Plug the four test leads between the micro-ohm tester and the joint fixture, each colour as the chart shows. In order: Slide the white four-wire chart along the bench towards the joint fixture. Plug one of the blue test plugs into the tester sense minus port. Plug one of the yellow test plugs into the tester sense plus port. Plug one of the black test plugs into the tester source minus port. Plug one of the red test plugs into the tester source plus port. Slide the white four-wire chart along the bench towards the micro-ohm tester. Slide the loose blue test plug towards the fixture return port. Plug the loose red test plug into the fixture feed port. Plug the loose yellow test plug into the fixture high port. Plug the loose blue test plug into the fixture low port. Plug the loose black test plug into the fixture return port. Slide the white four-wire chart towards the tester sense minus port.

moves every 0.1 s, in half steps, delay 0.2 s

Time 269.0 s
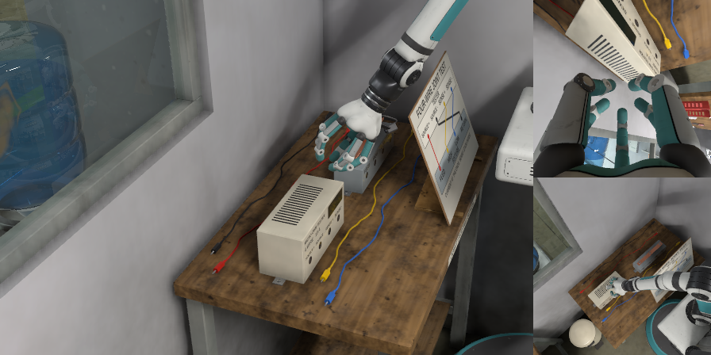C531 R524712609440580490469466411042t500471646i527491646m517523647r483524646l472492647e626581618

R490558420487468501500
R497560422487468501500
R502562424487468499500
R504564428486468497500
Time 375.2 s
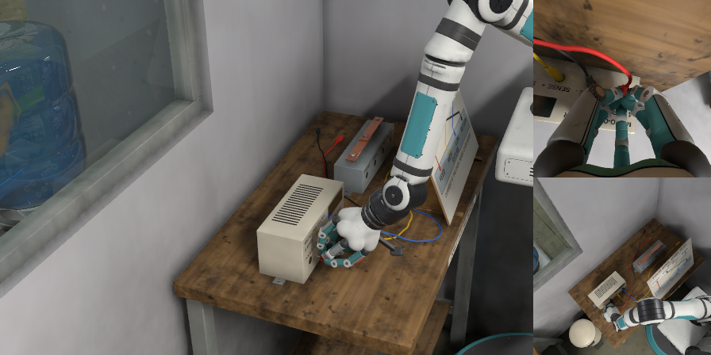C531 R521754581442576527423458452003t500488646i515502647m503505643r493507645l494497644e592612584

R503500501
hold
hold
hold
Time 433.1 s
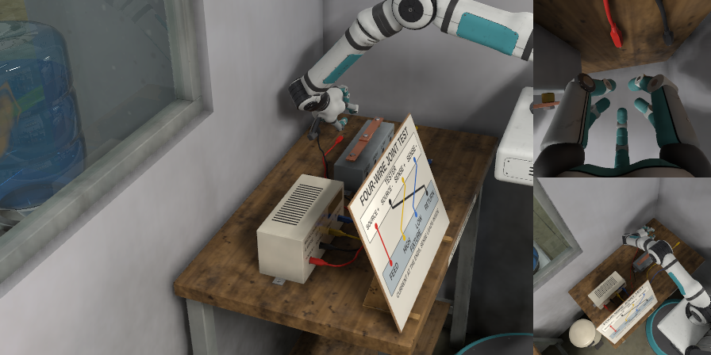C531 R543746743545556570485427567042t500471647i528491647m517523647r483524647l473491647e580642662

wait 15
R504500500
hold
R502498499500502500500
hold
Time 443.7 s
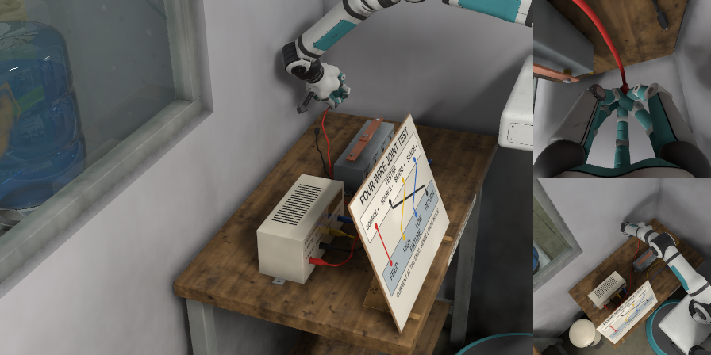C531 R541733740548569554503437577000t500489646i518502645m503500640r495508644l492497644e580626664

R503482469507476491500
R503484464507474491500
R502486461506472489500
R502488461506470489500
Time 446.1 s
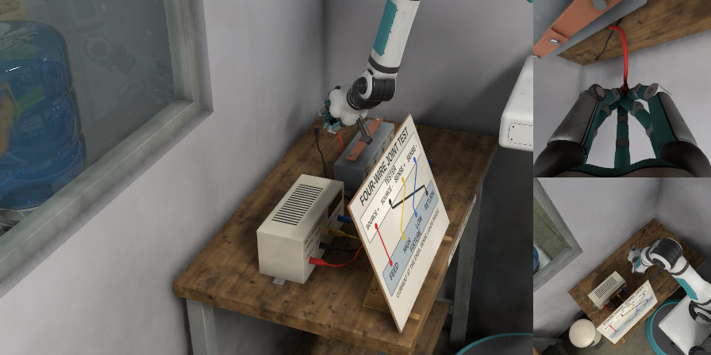C531 R531724688460563567420440509000t500489646i517502645m503500640r495508644l492497644e589588637

R512496465499466496500t500517489i477500486m490491491r511483486l520507485
R519498467499466496500t500513492i482498490m493495495r508487490l515505489
R527498470498468494500
R532500472500468494500
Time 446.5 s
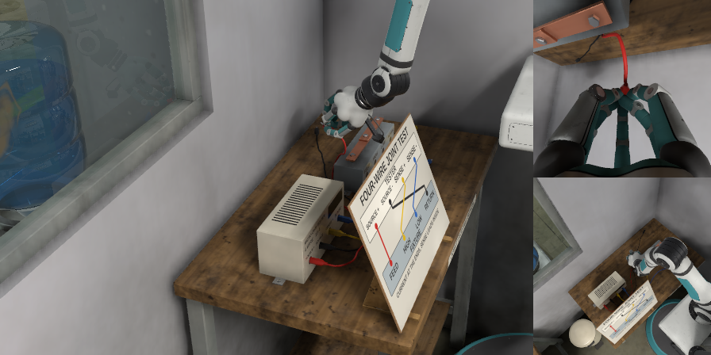C531 R531723677446567551418443488000t500489646i517502644m503499639r496508644l492497644e594583637

R542500475500466496500m494496495
R550500478501466497500
R561502480499466498500t500515490i480499488m492494493r510485488l517506487
R571508483497468499500t500513492i482498490m493496495r508487490l515506489
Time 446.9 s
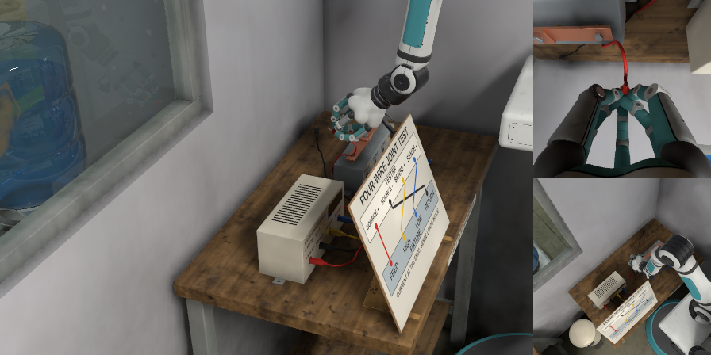C531 R538724671438569537421447468000t500489646i517502645m503499639r496508644l492497644e598580641

R577522494494472500500t500514491i481498489m493495494r509486489l516506488
R577538504487480501500t500516490i479499487m491493492r511484487l519507486
R570548515489496498500t500514491i480499488m492494494r509485488l517506488
R562552521491514493500t500513492i482498490m493496496r508487490l515505490
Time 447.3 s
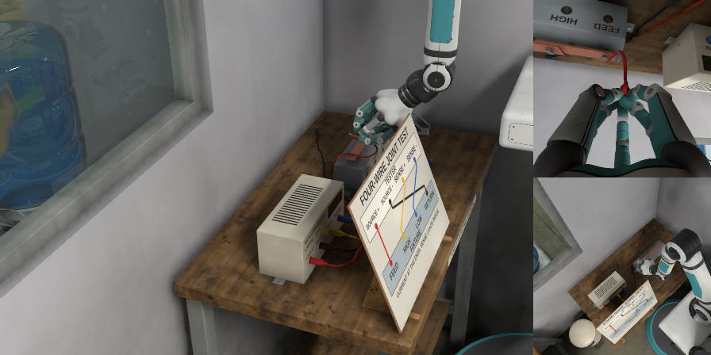C531 R551726667433570522429447454000t500489646i517502645m503499639r496508644l492497644e601581649

R552550518494522490500
R541544512498524490500i483498490
R521542505501518491500
R503542501502510493500t500515491i480499489m492494494r510485488l517506488
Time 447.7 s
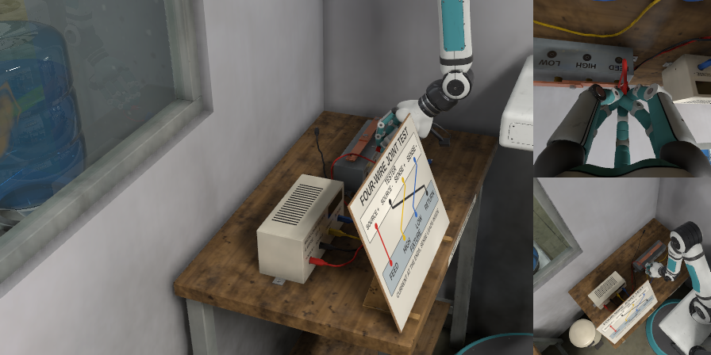C531 R565739671438575522423447464000t500489646i517502645m503499639r496508644l492497644e599591662

R492534501t500513493i483498491m494496496r508487491l515505490
R490522502
R494510502t500512492m494497496l514505490
Rt500512493i484497492r507488491l514505491
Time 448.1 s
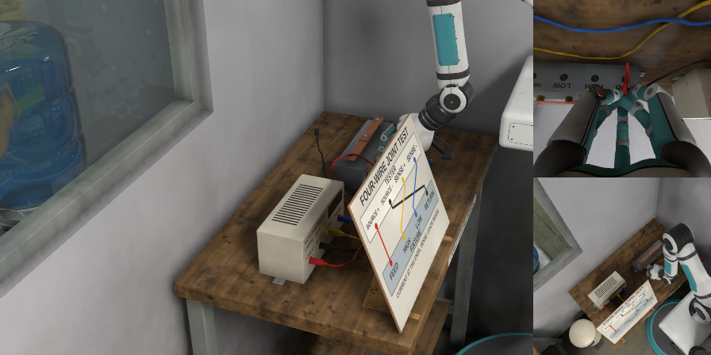C531 R566746672442577526419450469000t500489646i517502645m503499640r496508644l492497644e593597662

R502498499t500511493i485497492m495498497r507489491l513505491
hold
Ri486497492r506489492l512505492
hold
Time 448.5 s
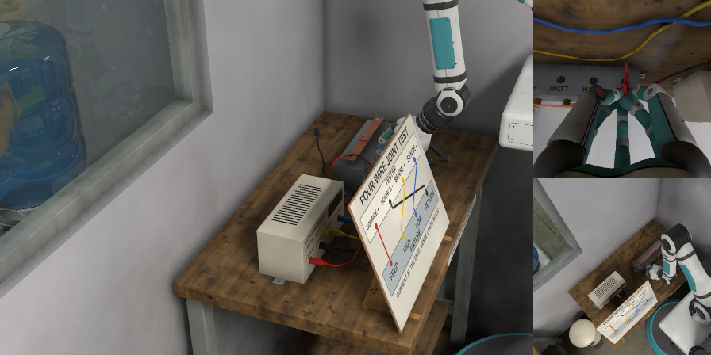C531 R565748672442577527419450469000t500489646i517502645m503499640r496508644l492497644e592598662

Ri485497492
Rr507489492l513505491
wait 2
R504512499501500502500
R507526495503498503500
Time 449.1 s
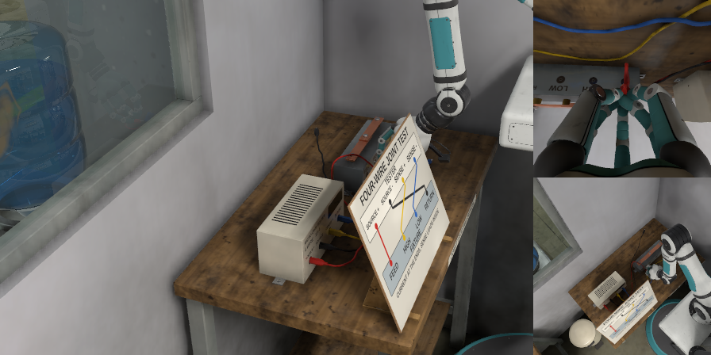C531 R565748672442577527419450469000t500489646i517502645m503499640r496508644l492497644e592598662

R509542494505498507500
R510550494506496509500
R512554493507496506500t500512492i484497491m494497496r508487490l514505490
R510548494506498504500t500511493i485497492m495498497r507488491l513505491
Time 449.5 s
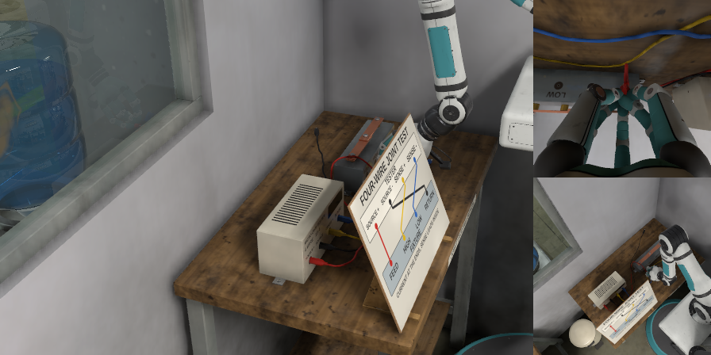C531 R565753671440575528421449467000t500489646i517502645m503499640r496508644l492497644e589606664

R507538495503498503500
R504524499t500513492i482498490m493496495r508486489l515505489
R502512499t500516490i479499488m492493493r510484487l518506487
R504504499t500518489i477500486m490491491r512482485l521507484
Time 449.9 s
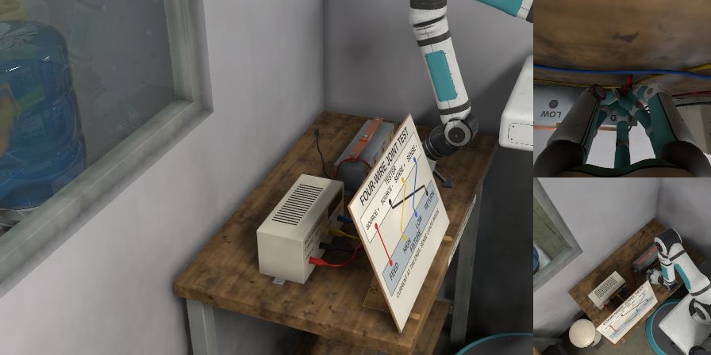C531 R567764670437572529423447463000t500489646i517502645m503499639r496508644l492497644e584621668

R499494498t500519488i476500485m490490490r513481483l522508483
R496482500
R494470502t500518488m490491490r512481484
R495462504t500516490i480498488m492494493r510484487l518507487
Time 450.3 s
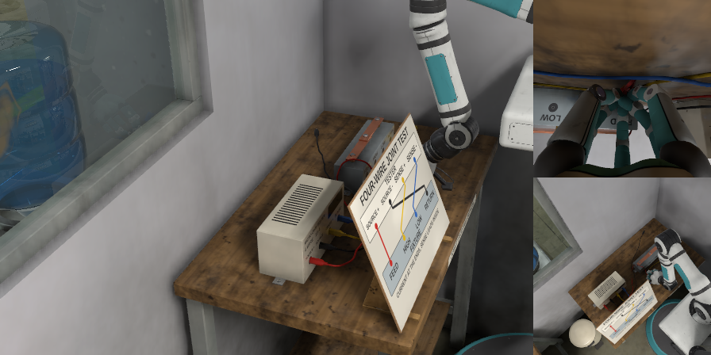C531 R567765670437572529423447463000t500489646i516503644m503499639r496508644l492497644e584622668

R495464504t500512493i485497492m494497497r507488491l513505491
R497472503m494498497r507488492
R498484501t500499500i500492502m504511507r497502502l496499502
R502494499t500506497i491495497m499504502r502495497l505502497
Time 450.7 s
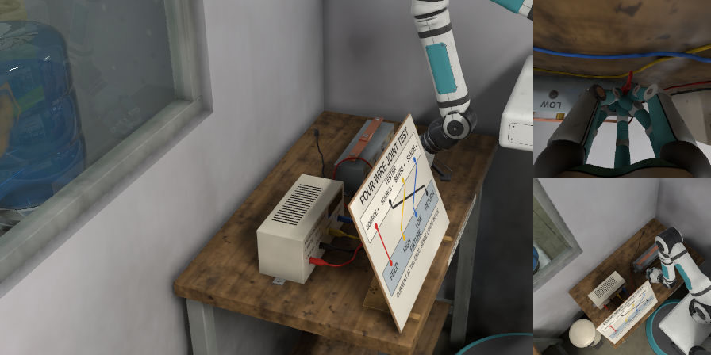C531 R566758670437572529423448463000t500489646i516503644m503499639r496508644l492497644e586614666

Rt500512492i482498490m494497496r508487490l515505490
Rt500517489i476502485m490490490r512481484l521507485
Rm491491491r511482485l519506486
Rt500516490r511483486
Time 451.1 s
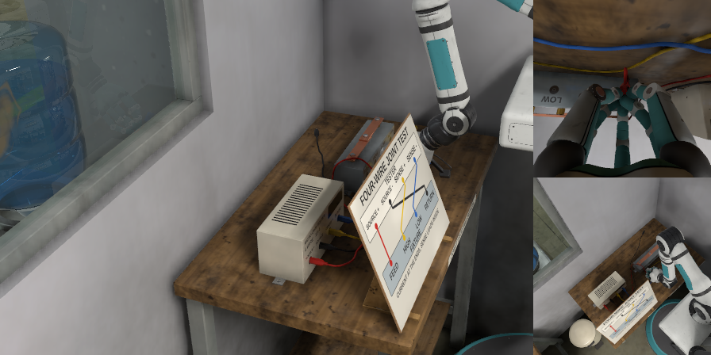C531 R565756671437572529423448463001t500488646i518501646m503501641r495509645l491497645e586612666

Rl519507486
Ri477500486r511483486
R497502503502498499500
R493504505505494496500
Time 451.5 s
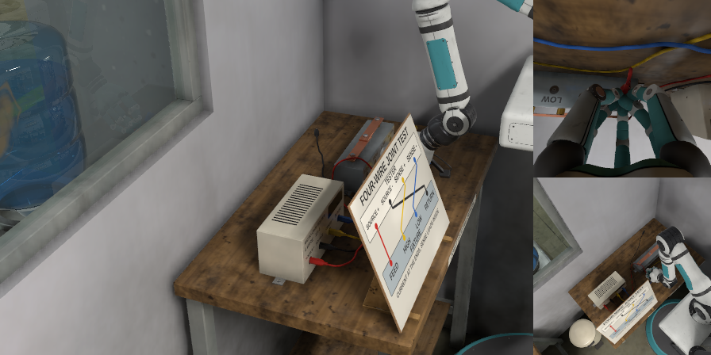C531 R565756671437572529423447463000t500489646i516502645m503499639r496508644l492497644e586612666

R491506504506492493500
R489506504505492491500
R490506506506492493500
R493504505505494496500
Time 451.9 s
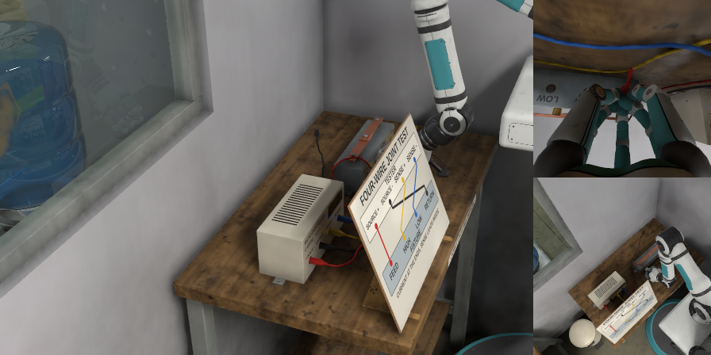C531 R564757671438573529423451459000t500489646i516503645m503499639r496508644l492497644e586612665

R498502501501498497500
hold
hold
R503498501
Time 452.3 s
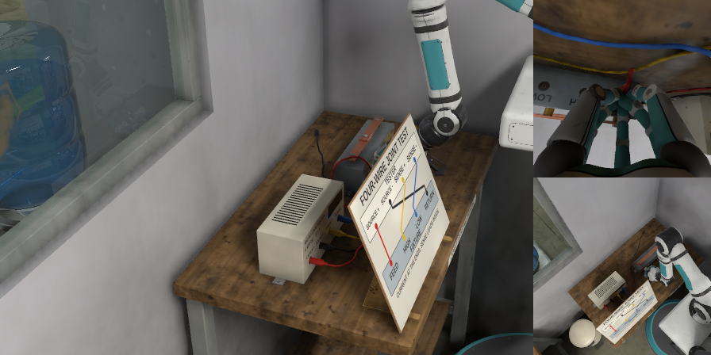C531 R562759672440575528423455454000t500489646i516503645m503499639r496508644l492497644e585612664

R503498501500498500500
R501498502503492492500
R497496503507486484500
R494498502505490490500
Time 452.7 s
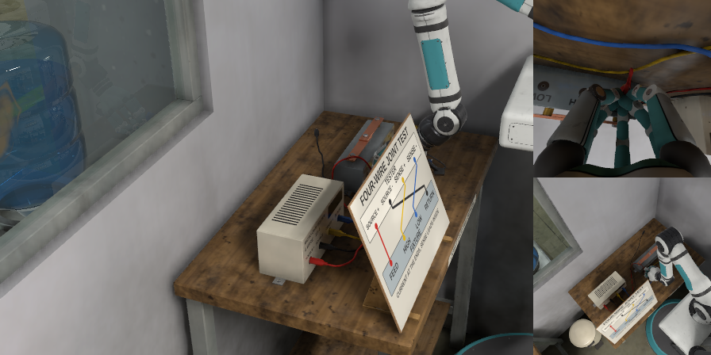C531 R562758672441576527423457452000t500489646i516503645m503499639r496508644l492497644e586610664

R496498501501496497500
R498498501
R499498503
R499500503
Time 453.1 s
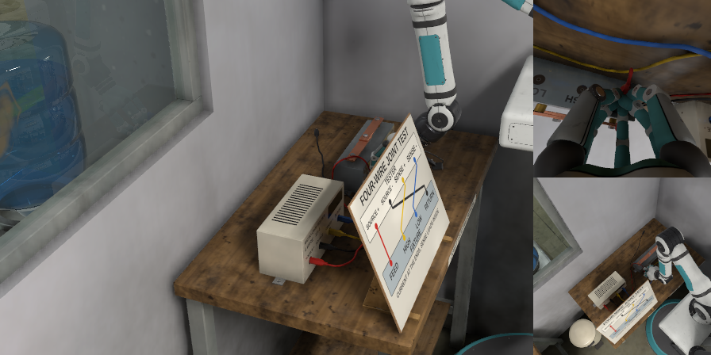C531 R561758672443578526424462448000t500489646i516503645m503499639r496508644l492497644e586609663

R499498503
R498498501i478499486
R498498501500500500500
Rr510484487
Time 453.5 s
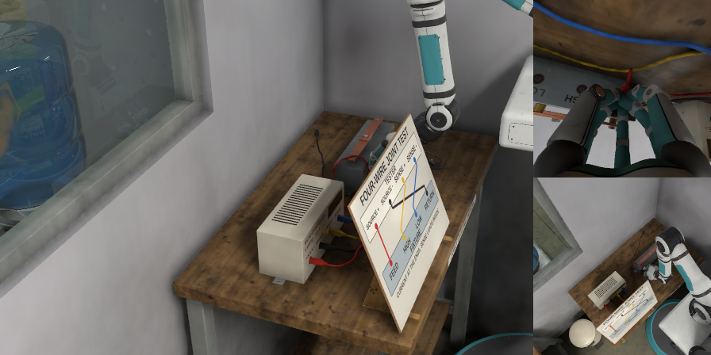C531 R560758673443578526424462448000t500489646i516503645m503499639r496508644l492497644e586608663

R499496503
R499494503
R498494501
R498494501
